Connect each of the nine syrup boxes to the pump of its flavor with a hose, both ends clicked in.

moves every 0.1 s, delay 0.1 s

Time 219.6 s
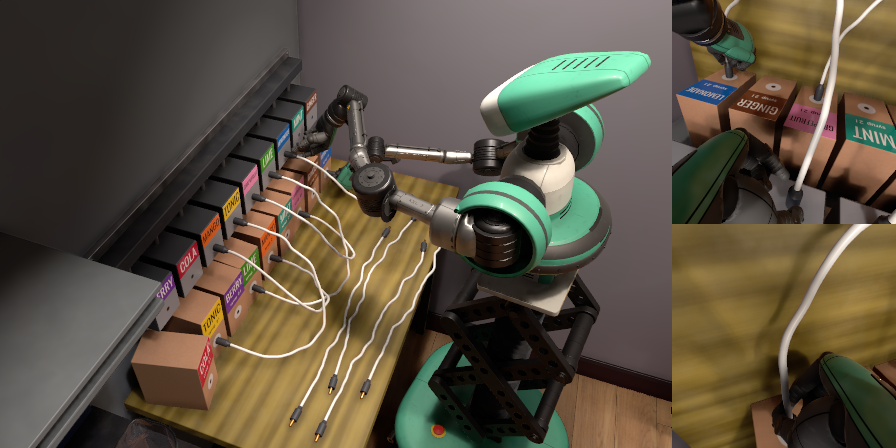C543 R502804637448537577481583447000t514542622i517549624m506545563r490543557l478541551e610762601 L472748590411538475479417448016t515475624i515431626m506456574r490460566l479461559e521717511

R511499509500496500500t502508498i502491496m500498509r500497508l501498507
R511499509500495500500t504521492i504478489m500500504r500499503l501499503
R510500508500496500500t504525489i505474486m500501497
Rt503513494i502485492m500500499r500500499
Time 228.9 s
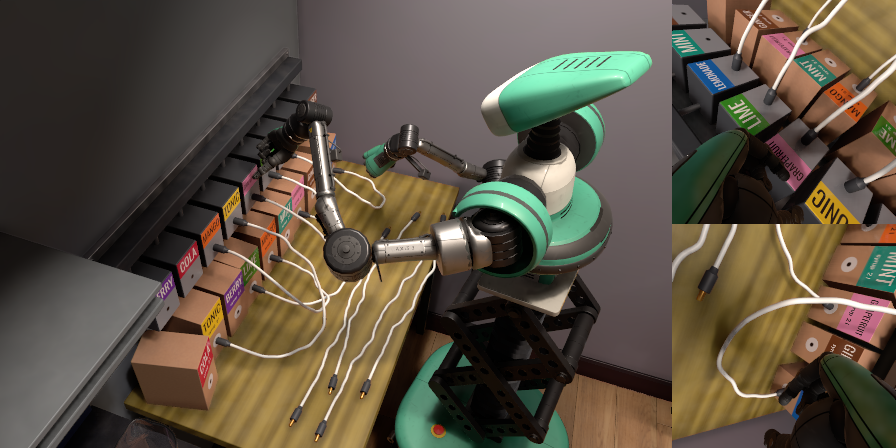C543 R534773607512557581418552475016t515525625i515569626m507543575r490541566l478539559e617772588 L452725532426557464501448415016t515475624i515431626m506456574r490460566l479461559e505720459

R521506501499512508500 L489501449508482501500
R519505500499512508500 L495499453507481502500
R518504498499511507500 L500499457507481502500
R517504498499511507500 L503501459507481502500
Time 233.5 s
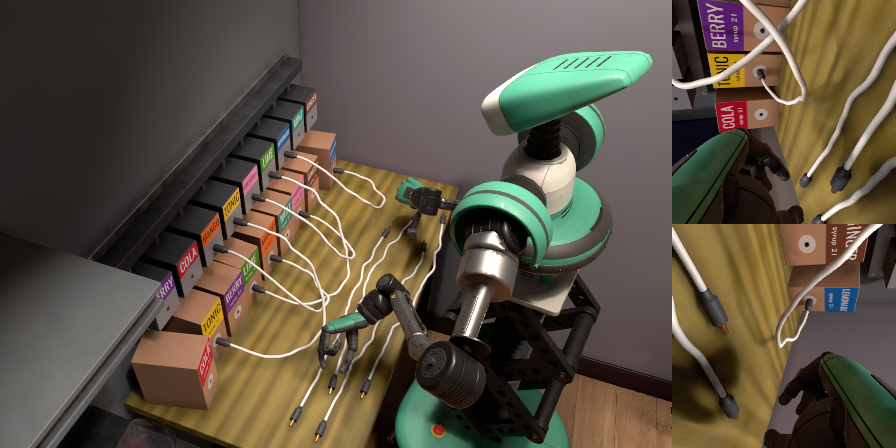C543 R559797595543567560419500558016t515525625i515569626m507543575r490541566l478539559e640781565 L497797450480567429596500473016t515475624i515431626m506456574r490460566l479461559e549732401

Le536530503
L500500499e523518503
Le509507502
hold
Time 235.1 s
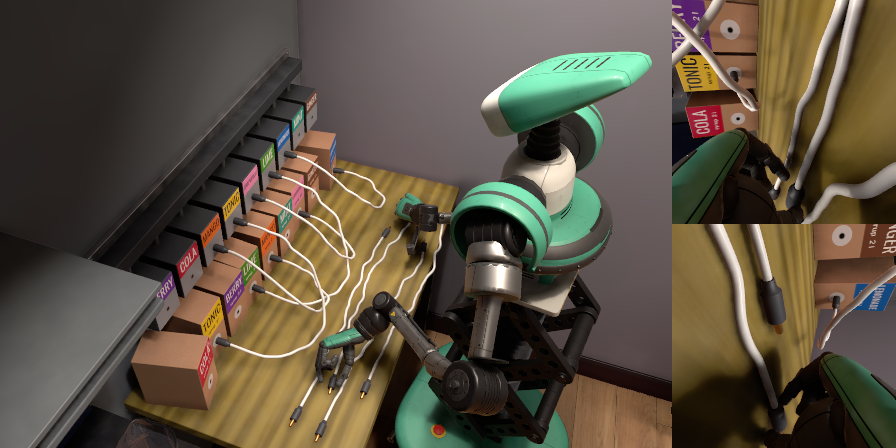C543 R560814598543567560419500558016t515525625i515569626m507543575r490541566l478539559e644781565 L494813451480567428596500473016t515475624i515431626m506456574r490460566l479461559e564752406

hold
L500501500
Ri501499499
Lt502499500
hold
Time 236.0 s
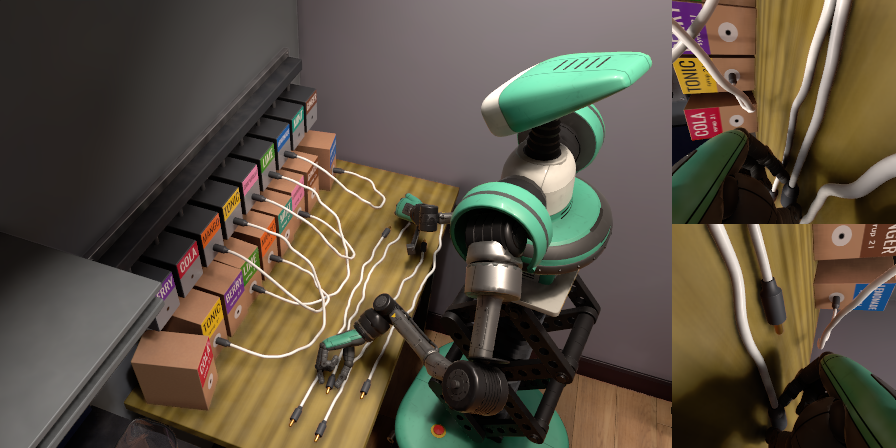C543 R560814597543567561419500558012t514529625i515567626m507543575r490541566l478539559e644781565 L494814451479567429596500472012t514472625i515434626m506456574r490460566l479461559e564752406

Rt501506500i501493500 L504503498t501495500
Rt501506500 Lt501495500i502511499
Rt501506499i501491499 Lt501495500
Rt501509497i502488496m500500499 Lt501498500
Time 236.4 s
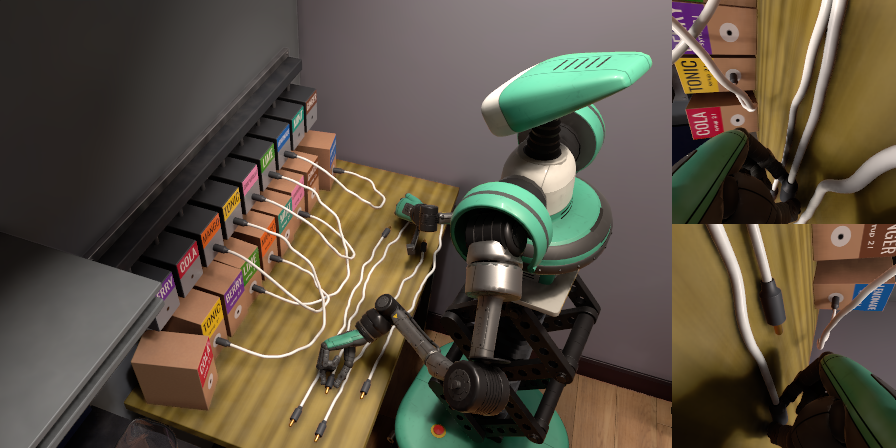C543 R560814598543567561419499558005t514534625i515564627m507543575r490541566l478539559e644781565 L495814451478566429596501472006t514467625i515436627m506456574r490460566l479461559e564751406

Rt503523490i505473489m500500497r500500498l501501498 L502503499t502485494i504523492m500500498r500500498l500500499
Rt505536481i508461479r500500497 Lt504473488i507534485m500500497r500500497l500500497
R501497499t506539478i509459476m500500497r500500497l501500497 L502500499i506533485m500500497
R501490498i509458475m500500497r500500497l500500498 L502493499m500500497r500500497l501500497e496493496
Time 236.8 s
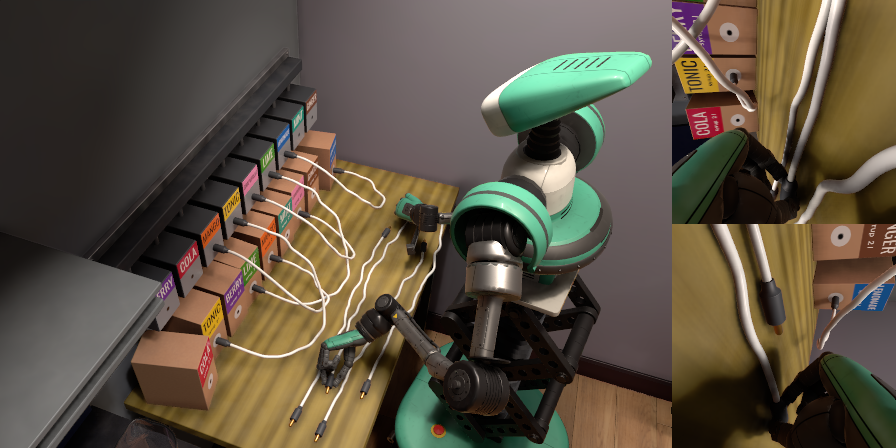C543 R560814598543567561419499558001t515537624i515562626m507544572r490541564l479540558e644781565 L495814451478566429596501472002t515465624i515438627m506456573r490460564l479461558e564751406

R499479502499499499500t505535481i509460478m500500497r500500497l500500498 L503488501t503474488i506533484m500500497r500500497
R496470507499497498500t503528487i506467484m500500497r500500497l500500498 L505487504500501499500t503477491i505530487m500500497r500500497l501499498
R494464516497494495500t502520492i505474489m500500497r500500497l501501498 L510490511500502499500t502485495i503521492m500500497r500500497l500500498
R490461527495490491500t502517494i504477492m500500497l501501498 L516492519499503498500t501487496i502517494m500500497l500500498
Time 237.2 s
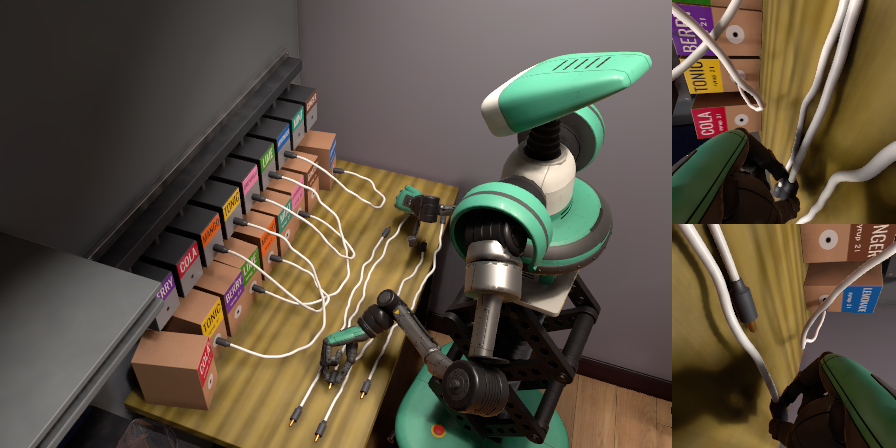C543 R559805599542567561417502556001t515537624i516562626m507544568r490540560l479540555e643781566 L497810452479567429596500471003t515466624i516440627m506456568r491460560l479460554e563749404

R488462535494487489500m500500497r500501497l500501498 L521493526499505498500m500500497r500499497l500500498
R486467538494486488500t503523490i505474489m500500497l500500498 L522495529499506497500m500500497l500499498
R486473537494485487500t503528488i504471487m500500497l500501498 L522498529499506497500t502486496m500500497
R485477536495485487500t504531486i506469485m500501498r500501499l500501499 L521499529499506497500m500499498r499499499l500499499
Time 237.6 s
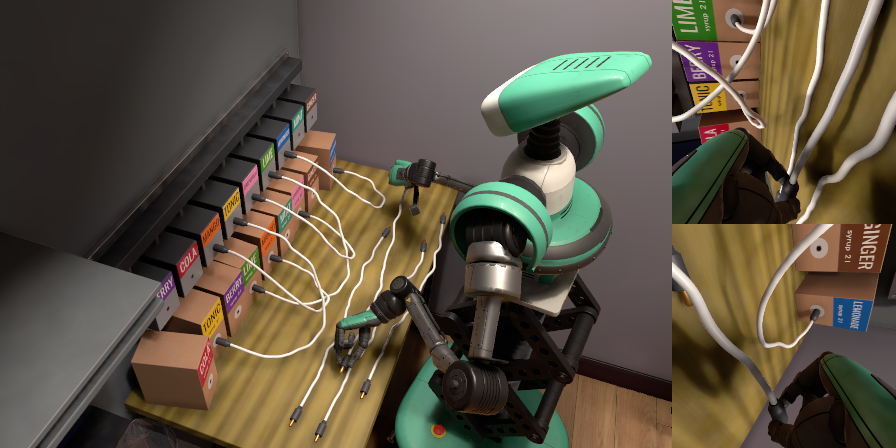C543 R554791613542565563410520540003t515535624i515561626m507544564r490541557l479541552e636780574 L505807462476567430593496464004t515467624i515440627m507456565r491459557l479459552e564753407

R485479535495485487500t505535482i507465481e479488530 L521499529499506498500
R485481533496485487500t506538479i508462478r500501499 L520499529499506498500
R486483532497484487500t506540478i509460476r499501499 L519499529499507497500t502485495i503516495r500498499
R486485529498484487500 L518499529499508497500
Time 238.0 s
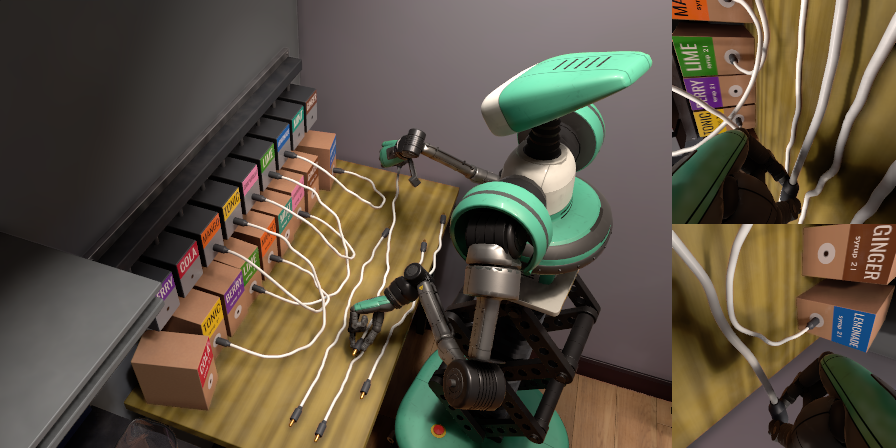C543 R548783627541562567410539519002t515536624i515561626m507545563r490542556l478542551e627776585 L513807474472566431590493457005t515467625i515440626m507455563r490458557l478459551e566760413

R485486527498484487500t506539478 L517499528499508497500
R485487524499485486500t506537479i509461477r500501500 L516499529499508498500e499513517
R485488522500485486500t505536481i508462479 L514499529499508498500e498513517
R484488518501484487500 L513498529499509498500
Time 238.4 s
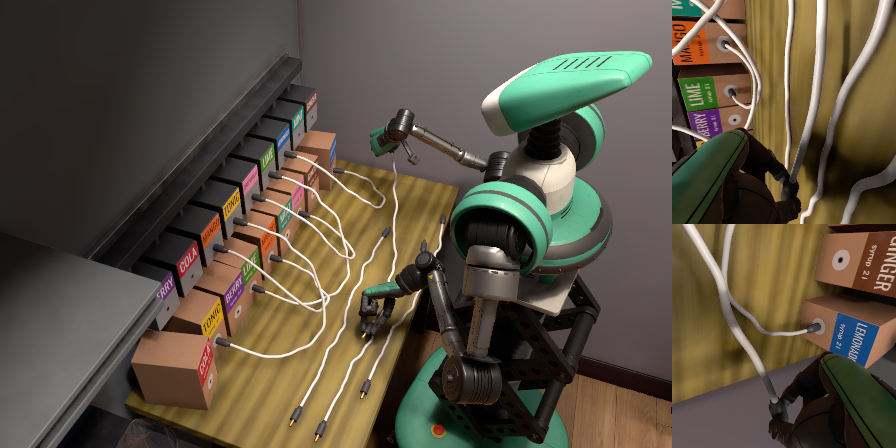C543 R542777638537555575417556499002t515536624i515562626m507545563r490543556l478542551e619769594 L520807486466566433584489447004t516466624i516439627m507455563r490457556l478459551e567766420

R484489515501484488500 L511498529499510497500
R484489511502484488500t505535482i508463479 L509497530499511497500
R484490508503484488500 L507496531499511498500
R483490505504483488500t505534483i508463480 L506494531498512498500
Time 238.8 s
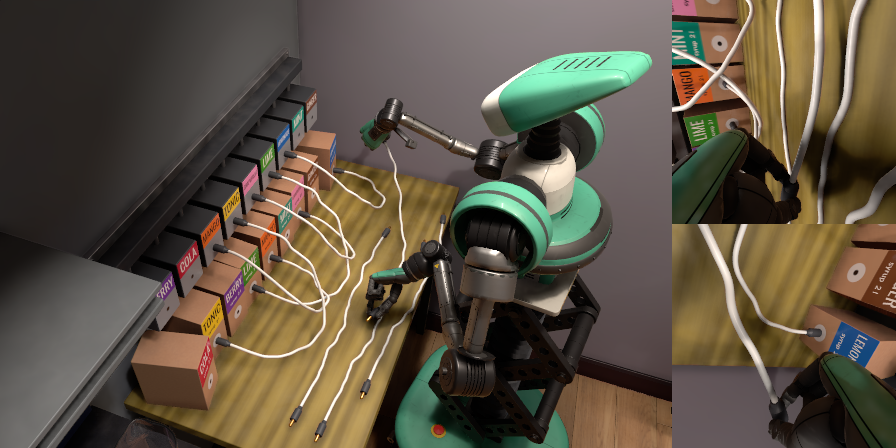C543 R535772644529548583431570484002t515536624i515561626m507545563r490543556l478542551e612763600 L523806498459566437575485436004t516466624i516439627m507455563r490457556l478459551e566771427

R483489503504483488500 L505493533498513498500
R483488500504483488500t504531485i507466483 L505492534498514498500
R483486498505483489500t504533484i507465482 L506491537498514498500
R482483496506483490500t503526489i505471487r500500499l500500499 L506488540498515498500
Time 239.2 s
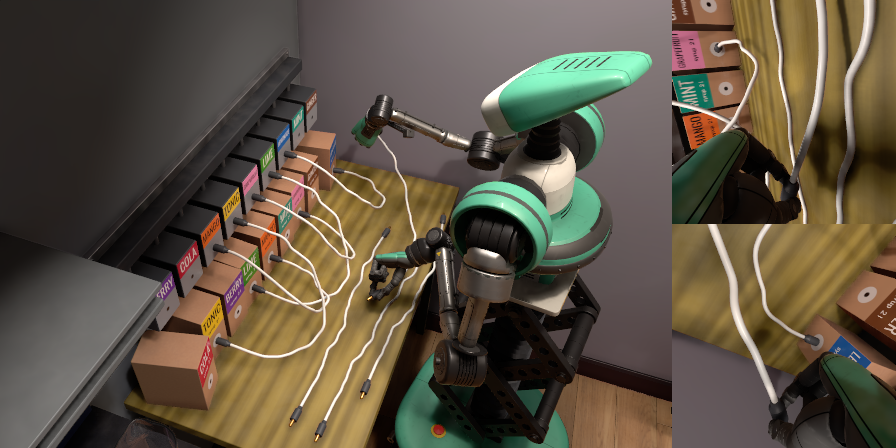C543 R528767645516538591449582474002t515536624i515561626m507545563r490543556l478542551e607757603 L525803511450565443562481424004t516466624i516439627m507455563r490457556l478459551e565775436

R482478497506484491500t502519493i504478491m500501499 L508485544498516498500e490508532
R482472499506484491500t502516494i502482493 L512483548498517498500l500499500
R484468502507484492500i502481493 L516481550498517498500t501484495i502518494
R486464505507486493500t502518493i503480492 L519479551498516498500t502482493i503521492
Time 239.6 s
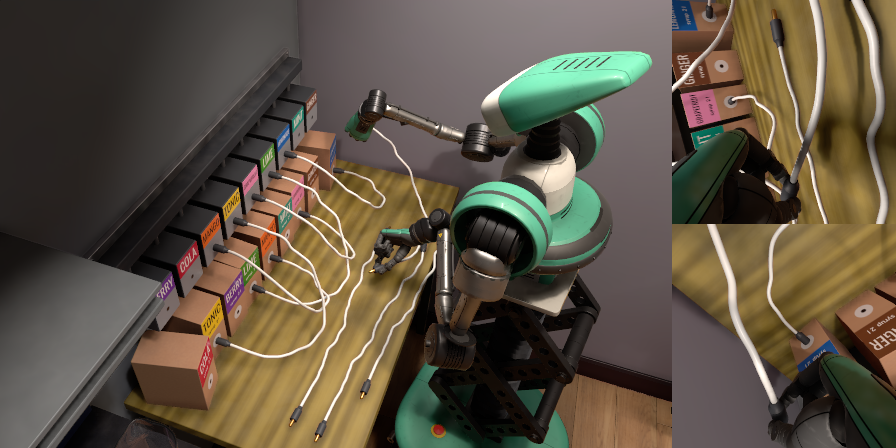C543 R520758644498529596467590472004t515535624i515562626m507546562r490543555l478542550e602752605 L529797530440564453543476413004t516466624i516439627m507455563r490457556l478458551e561779449

R488462508506488494500t502519493i504479492m500499501 L520479551497515498500t502479492i503523491
R488461509505489495500 L521479551497514499500t502481493i503521492m500500499
R489461509505489495500 L522480552497514499500t501484494i503519493
R491462507505490496500 L521480552498514499500t502480493i504522492
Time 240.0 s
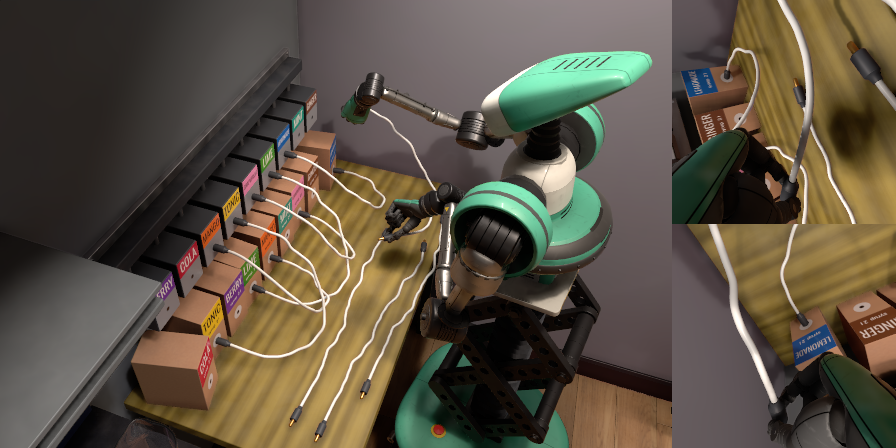C543 R514742647484522596479595475003t516535624i517562626m507545563r490543555l478542550e598744609 L536789552432564463524471407004t516466624i515440627m507455563r490457556l478458551e561780468

R492464504505491497500 L518482552497514499500t502477491i504525490e492488548
R493469499504491497500 L515484553497515499500t503473489i506529487e477480547
R494477491504490497500 L507489552496517499500t503470487i503532484e466473542
R495488481504490498500 L496495549496518499500t505468485i502534482e461469534
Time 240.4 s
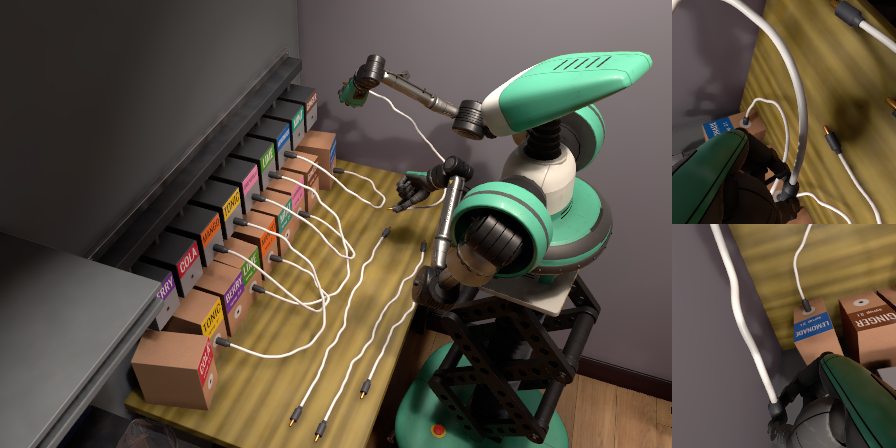C543 R510728648472517595487597479003t516535624i517562626m507545563r490543555l478542550e595736611 L543782574426562474505466406003t514466624i518440627m507455562r490457556l478458551e558775488

R496502470503491499500 L483503543495518500500i506533483e458468524
R495515462502492499500 L469509537495518500500t506469486i506533484e455466514
R492524460501493499500 L457514532495516500500t505470487i506532484e461470506
R488527464501495499500 L449517527497513500500t504471487i506531485e472478501
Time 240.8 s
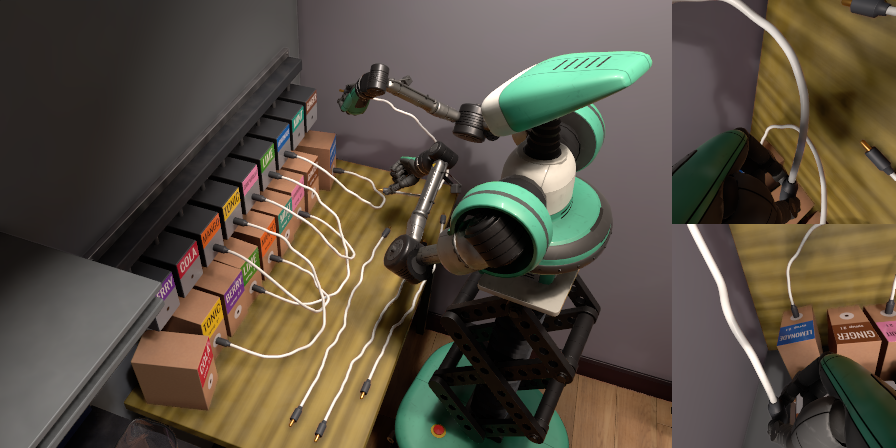C543 R508730636461513591491598482003t516535624i517562626m507545563r490543555l478542550e595738610 L535783591421560487483459411003t516466624i515440626m507455562r490457556l478458551e542762500

R484527471501496500500 L446518523498511500500t503473488i506529486
R481524479501497500500 L445517521498509500500t503474489i506528487
R477521487500497500500 L445516520498507499500i505527488
R473517495 L447515520499505499500i505528488e487477510
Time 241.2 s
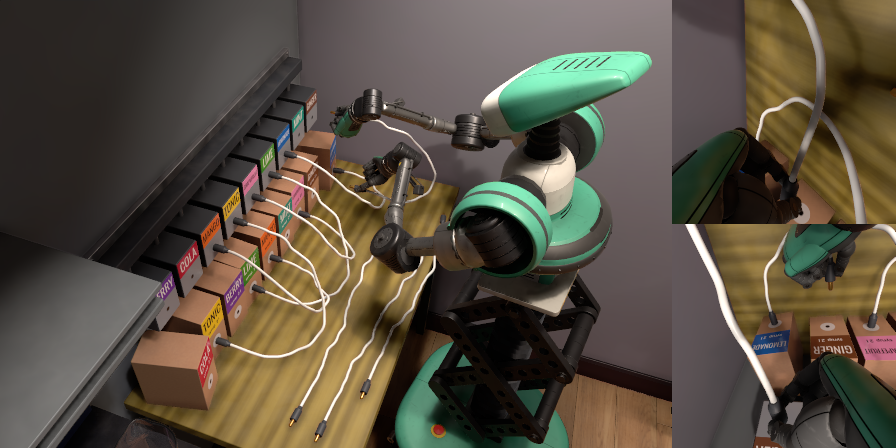C543 R502740626456512589492598483003t515535624i517562626m507545563r490543555l478542550e593743605 L516789600420559495472455415004t516466624i515441626m507455562r490457556l478458551e534754502

R473513501t503521492i503476490l500500501 L451512517500503500500e485471512
R476508504t504525490i504472488 L459509513e488471512
R484504504t504529487i503468484 L472506508e494480509
Rt505532484i503465481l501500500 L487502503t501474490i504528488
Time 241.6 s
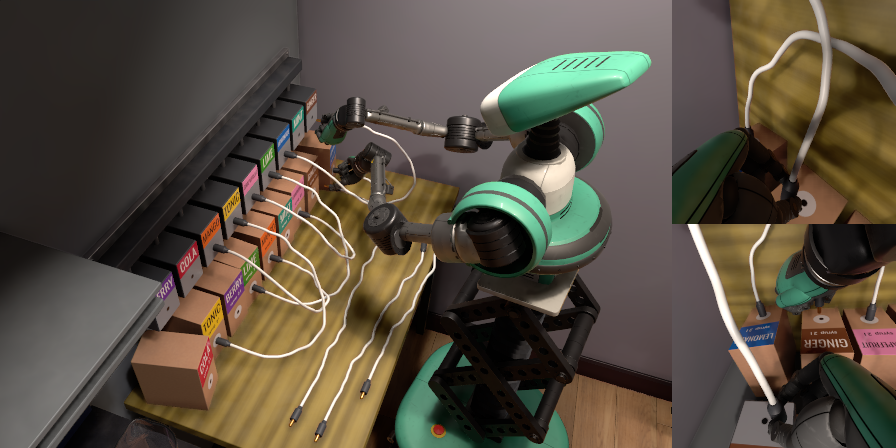C543 R490746625455513588493598482003t515535624i517561626m507545563r490543555l477542551e588742601 L496794608419559498468454417004t517466624i517440627m507455562r490457556l478458551e530744507

Rt505532485i507467483 Lt501475490i504527488
Rt504524490i505474489m500501499l500501499 Lt501482494i503520492
Rt503519493i504479492 L500500500t500489497i502513496
Rt502519493 Lt500487496
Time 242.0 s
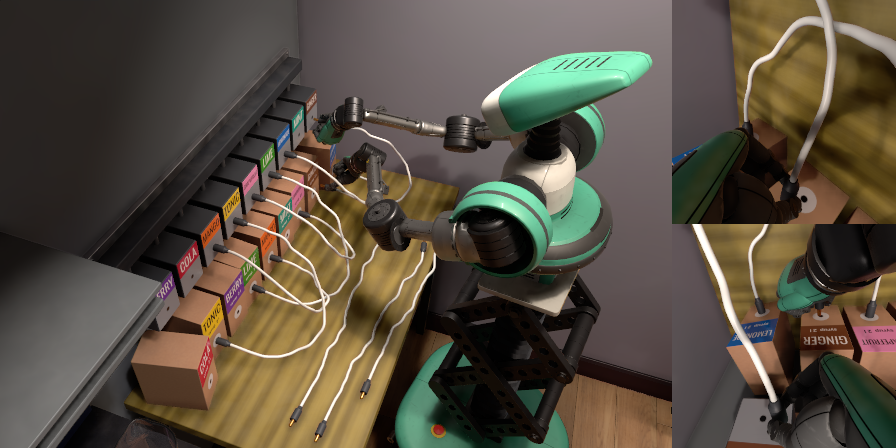C543 R490746625455513588493598482003t516535624i515561626m507545562r490543555l478542550e586741600 L494794608420560498468454417004t516467624i517440627m507455562r490457556l478458551e529742508

R500500500l501499500
Lt501485495i501514495
Li501515495
Lt501484495
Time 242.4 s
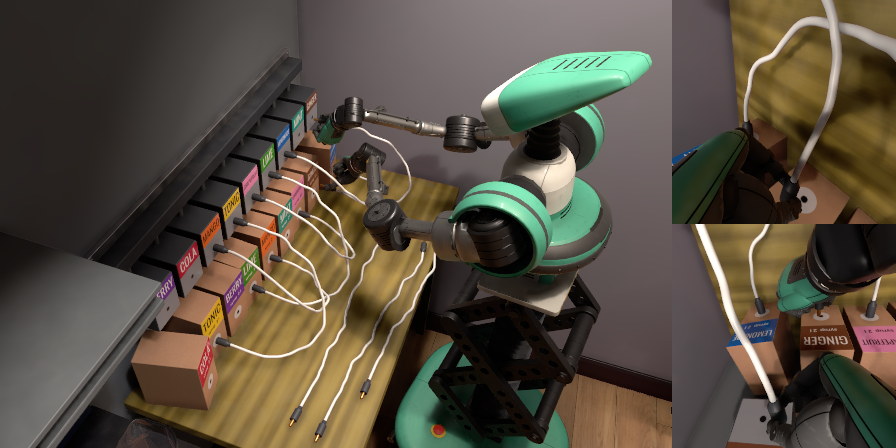C543 R490746626455513588493598482004t517535624i517561626m507546562r490543555l478542550e587741600 L494794608420560498468454417004t516467624i516440627m507455562r490457556l478458551e529742508

Li503516495
R500500501 L499501499t501483494i503517494
R500502508 L496507499e499498500
R501505516 L493515498t501484495e499496502
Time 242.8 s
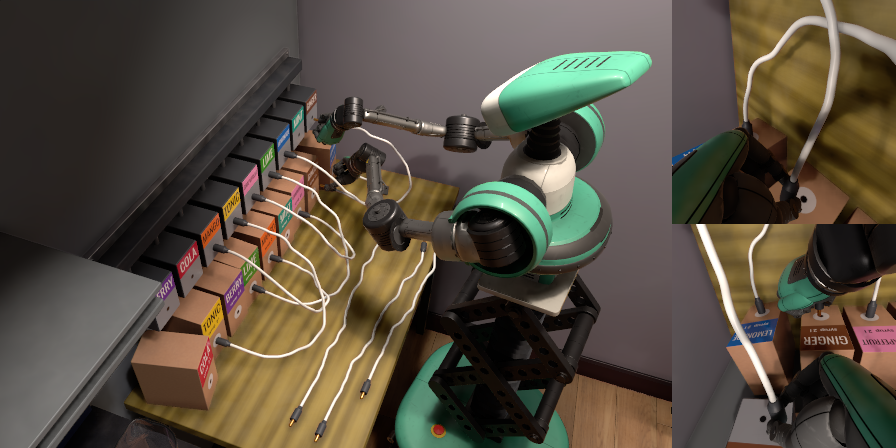C543 R490746626455513588493598482004t517535624i517561626m507546562r490543555l478542550e587741600 L494795608420560498468454417004t516466624i516440627m507455562r490457556l478458551e529742508

R501507519 L493517498500499499500e500494504
R501507516 L494516498e500494504
R499505510 L495510499
R498503506 L495506500
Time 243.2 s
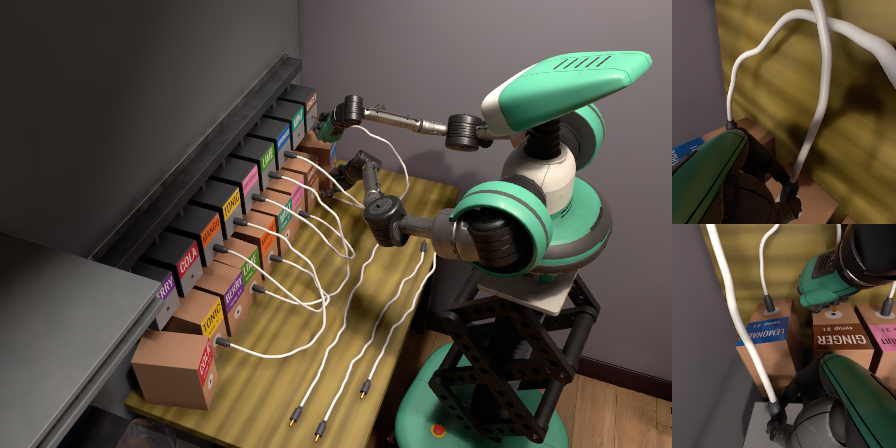C543 R490749633455513588493598482004t517535624i517561626m507546562r490543555l478542550e588741602 L491802608420560497468455417004t516467624i516440627m507455562r490457556l478458551e529740510

R496501503 L497501501
R496502503 L498500500
R496502502
R496502502
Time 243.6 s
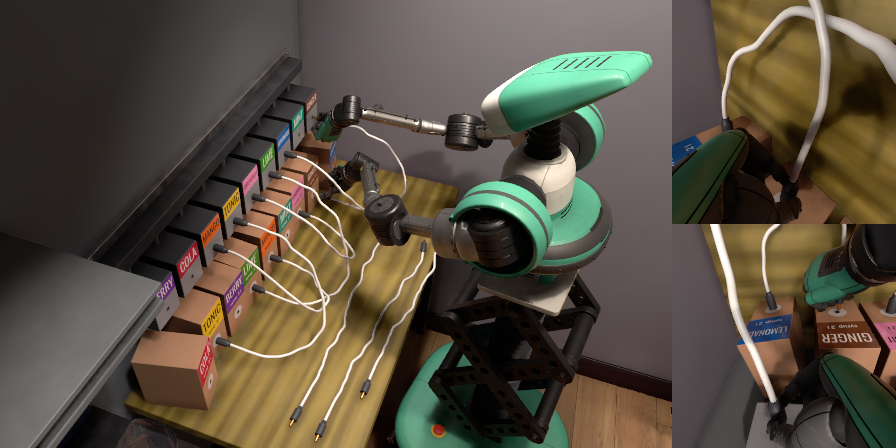C543 R488750634455513588493598482004t517535624i517561626m507546562r490543555l478542550e588741601 L490802608420560498468455417004t516467624i516440626m507455562r490457556l478458551e530740510

R495500501
R495498500500501499500
R495498500499501498500m500499501l500500501
R496498500t500521492i502477490
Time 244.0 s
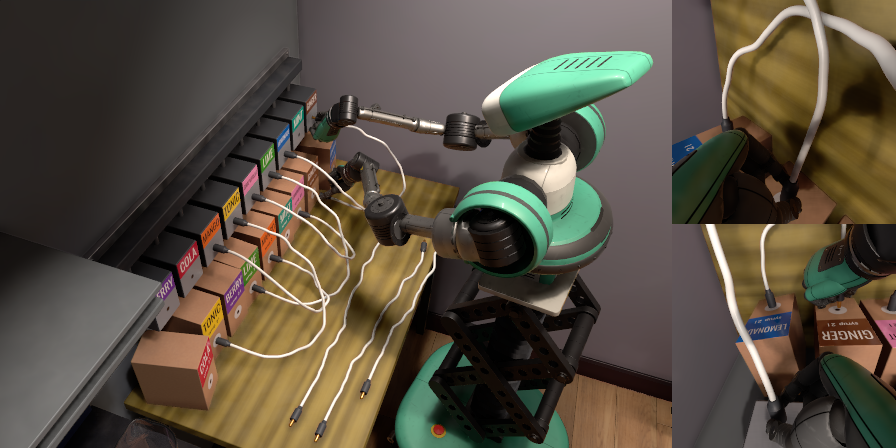C543 R487750635456513589494598482004t517535624i517562626m507546562r490543555l478542550e586740600 L490802608420560498468455417004t516467624i516440626m507455562r490457556l478458551e530740510

R497498501t501525490i503473488
R497498500500500500500t501529487i506469485
Rt502533484i507466482 Lt500483494
Rt503536481i508462479
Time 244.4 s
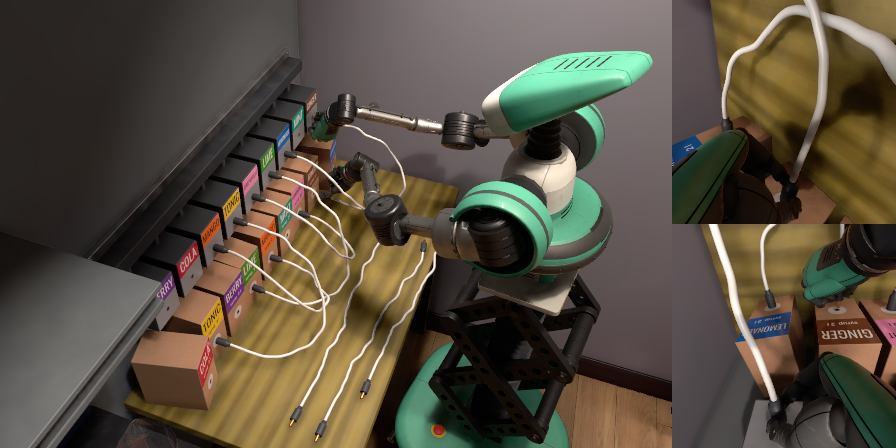C543 R486750635456515589495598481003t517535624i516561626m507545563r490543555l478542551e585738600 L490802608420560498468455417004t516467624i516440626m507455562r490457556l478458551e530740510

Rt503539479i508459476
hold
hold
hold
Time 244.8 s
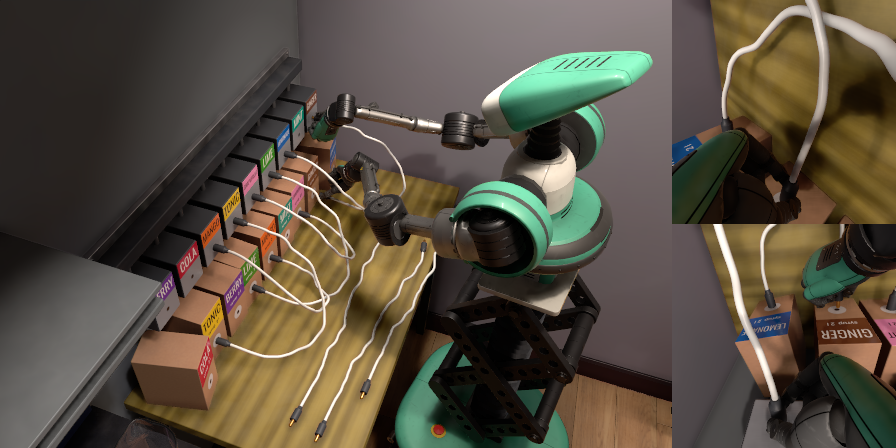C543 R486750635456515589495598481002t517536624i516561626m507545563r490543555l478542551e585738600 L490802608420560498468455417004t516467624i516440627m507455562r490457556l478458551e530740510

hold
R495498501499501500500
R492497503498501501500 L499500501
R490496504494500502500 L498501501
R488496505490499504500 L497502502
R487496507487500506500t501536480i509458475 L496503503
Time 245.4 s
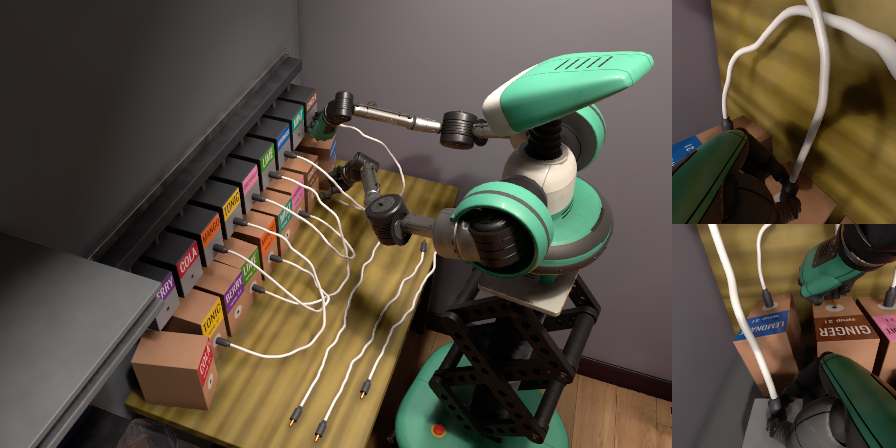C543 R485750635457518589494597478001t518537624i516562626m507545563r490543555l478542551e583737599 L490802608420560498468455417004t516467624i516440627m507455562r490457556l478458551e530740511

R486496508486500507500t502537479 L495504504499500499500
R486496508485499508500 L493503503
R487497507485499508500 L492500502499501498500
R488498507489499507500 L492499501499502498500
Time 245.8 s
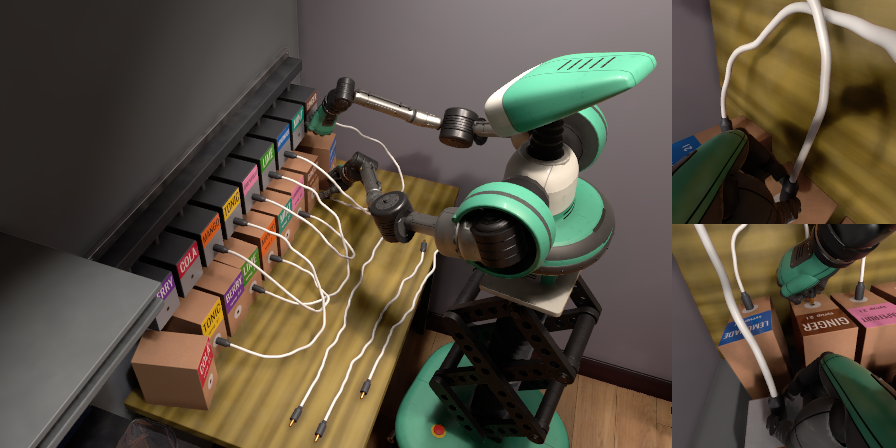C543 R484749636456532584488590459001t519538623i516563626m507545563r490543555l478542551e582735599 L489803609420561497468454417004t516467624i516440627m507455562r490457556l478458551e532739513

R490498506493500505500t501528486i505466484 L492500501499502497500
R494500503497500504500t500510497i501487497
R498500500t501500500i500501500 L495501501500501499500t500480493i503521492
R500501499t500499500 Lt501477491i504524490
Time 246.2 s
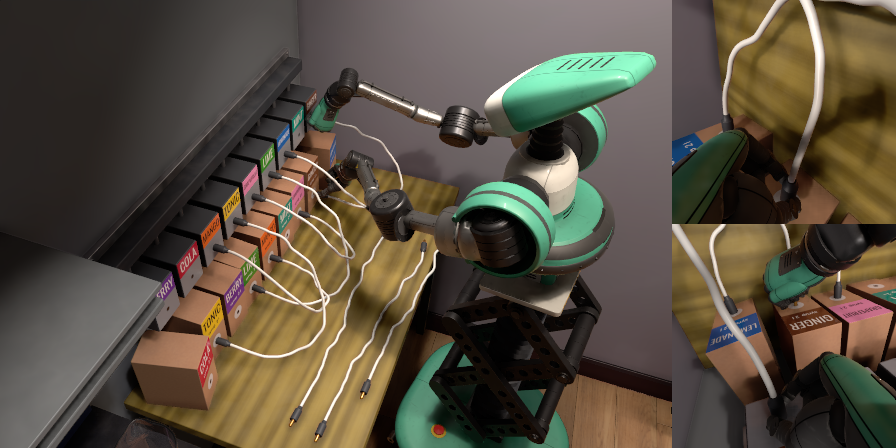C543 R484749636454540580484584448002t519538623i517564626m507545563r490543555l478542551e583735600 L487802609422563498465455418004t516466624i516440627m507455562r490457556l478458551e532738513

R500501499t500499499i499502499 Lt501474489i505527488
R500498496t500499499i500503500 Lt502471487i506530486
R499495493t499494499i499506500m500500502r500499501l500499501 Lt502467484i505533483
R499496494t497491500m500499506r500497503l500500503 Lt503465483i507535481
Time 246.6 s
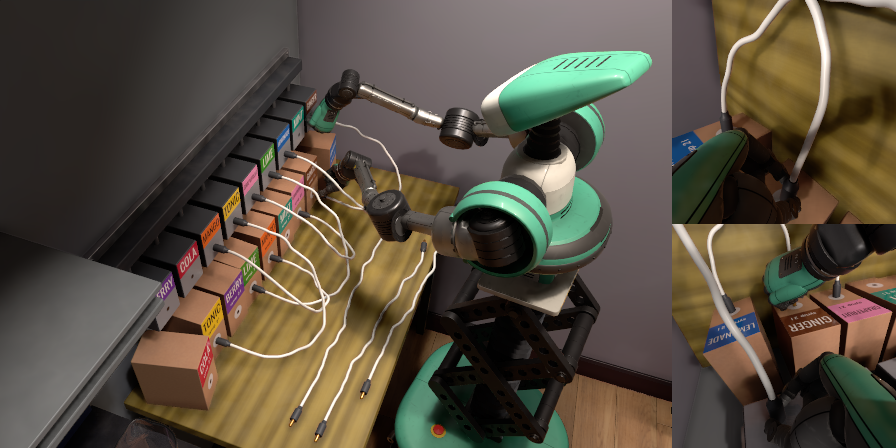C543 R484749635453539580482584449006t519534623i517566625m507545563r490543555l478542551e584737600 L486802609422563499465455418003t516466624i516440626m507455562r490457556l478458551e531738513

Rt497492501i499501500r500499505l501499504 Lt503466484i507535482
Rt497496501m499500506r500499504l502497504 Lt502468485i506534483
Ri499498500m499500506r500499506l501498504 Lt502469486i506532484
Rr500499505l501499504 Lt502471487i506530486
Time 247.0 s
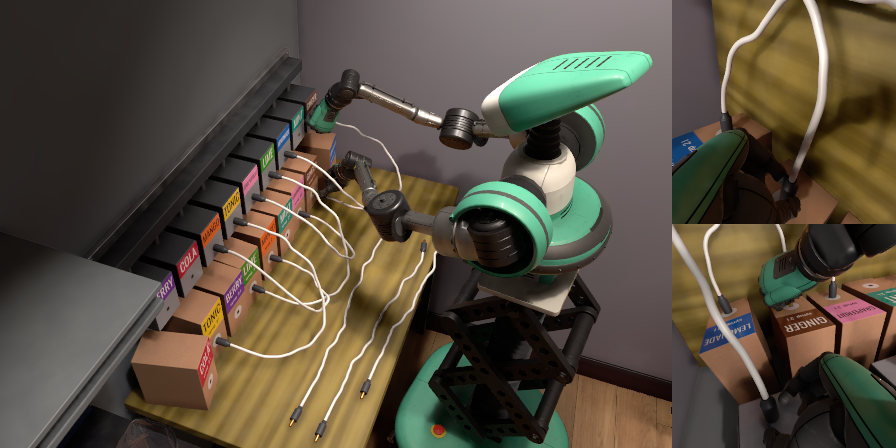C543 R484748634453539580482584449016t516525624i516569625m507544569r490541560l478540555e584737600 L486802609422563499465455418003t515466624i516440626m507455562r490457556l478458551e531738513

R503501499t499499500i499500500m500500502r500500504 L496499501t504462480i508539478m500500501
R509504499500499501500m500500501 L488499502501501499500t505459477i509541475
R514506500500499502500r500500501l500500501 L483499502504501498500
R514507500501499502500 L482499501508500496500i509542474e492497494
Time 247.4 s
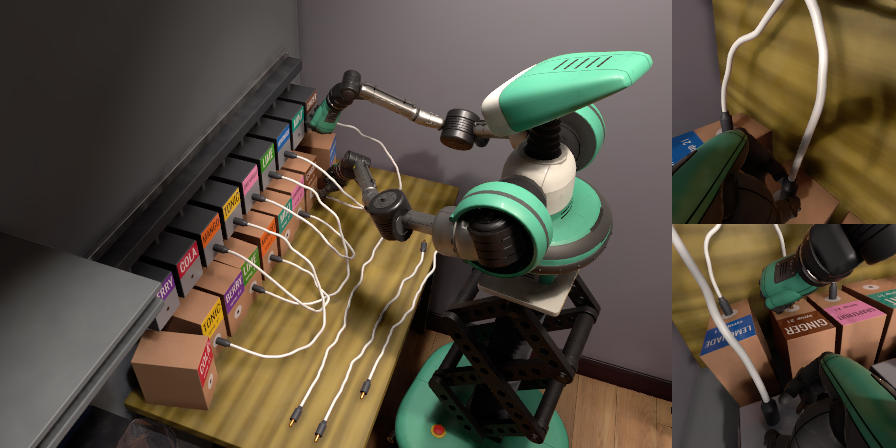C543 R485748634453538579482584449017t515525624i515569626m506544573r490540565l479539559e586738601 L485802609423563500464455418003t516465624i515440626m507455563r490457556l478458551e532738514

R510505500501499502500t500504500i500494500 L481499499511500496500e486499487
L478500499514500495500t502462479i509544473
Ri500494500 L478500499516499495500
Rt500503501i501494500 L482501499516499494500
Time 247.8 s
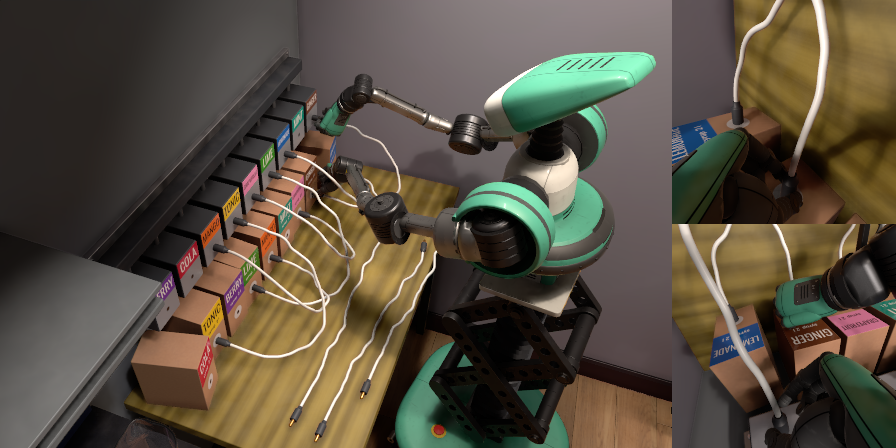C543 R491750633451536579480584449012t515527624i515565626m506543574r490540566l479539560e591743603 L482802610427568509460469414001t520463623i516438626m507455563r490457556l478458551e528738509

Rt500503501i501494500 L482501499514499496500
Rt500504500i501494500 L484501499511499497500
Rt500506500i501494500 L489501500507498499500
Rt500506499i500499499 L497501501
